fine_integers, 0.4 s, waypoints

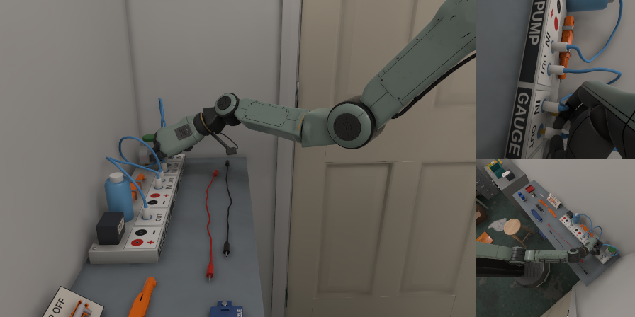R 865 16 54, 75 -25 -61, 31 95 -1, 1, tips 19 41 129, 24 68 132, 8 54 76, -14 51 67. Base. Camera 106 768 467, 51 -77 -37, -84 -55 0
86461,1580,5397,3414,22080,-1792,81,1916,4119,12882,2423,6801,13220,834,5419,7574,-1352,5148,6729,0,0,0

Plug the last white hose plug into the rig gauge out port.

86440,1577,5518,3371,22119,-1844,0,2553,6799,11305,3043,4193,11324,836,5417,7584,-1354,5142,6738,5,0,-2
